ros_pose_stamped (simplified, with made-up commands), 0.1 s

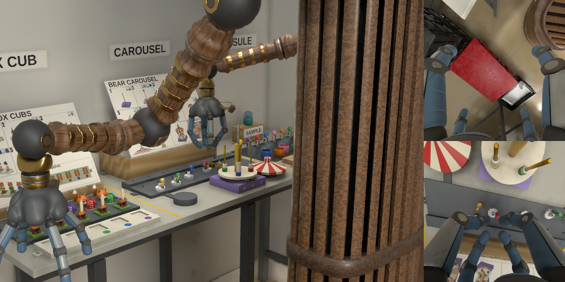R 726 -229 923, -1 0 -100, 48 88 -1, 34, tips 0 -27 179, 27 0 179, 0 27 179, -26 0 179. L 250 653 900, 0 0 -100, 0 -100 0, 195, tips 0 110 179, 110 0 179, 0 -110 179, -110 0 179. Base. Camera -886 1140 1487, 73 -63 -25, -65 -76 0
right_pose: {position: {x: 0.7263, y: -0.2289, z: 0.9235}, orientation: {x: -0.249, y: -0.969, z: 0.003, w: 0.005}}
right_gripper: {position: 0.0338}
right_thumb: {thumb_x: 0.0000, thumb_y: -0.0266, thumb_z: 0.1787}
right_index: {index_x: 0.0267, index_y: 0.0002, index_z: 0.1789}
right_middle: {middle_x: 0.0004, middle_y: 0.0268, middle_z: 0.1792}
right_ring: {ring_x: -0.0265, ring_y: 0.0000, ring_z: 0.1791}
left_pose: {position: {x: 0.2495, y: 0.6533, z: 0.9002}, orientation: {x: -1.000, y: 0.000, z: 0.001, w: 0.001}}
left_gripper: {position: 0.1954}
left_thumb: {thumb_x: 0.0000, thumb_y: 0.1097, thumb_z: 0.1788}
left_index: {index_x: 0.1098, index_y: 0.0000, index_z: 0.1788}
left_middle: {middle_x: 0.0000, middle_y: -0.1098, middle_z: 0.1788}
left_ring: {ring_x: -0.1098, ring_y: 0.0000, ring_z: 0.1788}
base: {forward: 0.0000, left: 0.0000, turn_left: 0.000}

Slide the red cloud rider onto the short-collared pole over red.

right_pose: {position: {x: 0.7280, y: -0.2241, z: 0.9167}, orientation: {x: -0.244, y: -0.970, z: 0.002, w: -0.002}}
right_gripper: {position: 0.0340}
right_thumb: {thumb_x: 0.0000, thumb_y: -0.0270, thumb_z: 0.1791}
right_index: {index_x: 0.0268, index_y: 0.0002, index_z: 0.1789}
right_middle: {middle_x: 0.0004, middle_y: 0.0269, middle_z: 0.1792}
right_ring: {ring_x: -0.0266, ring_y: 0.0000, ring_z: 0.1791}
left_pose: {position: {x: 0.2493, y: 0.6531, z: 0.9002}, orientation: {x: -1.000, y: 0.000, z: 0.001, w: 0.001}}
base: {forward: -0.0001, left: 0.0000, turn_left: 0.000}
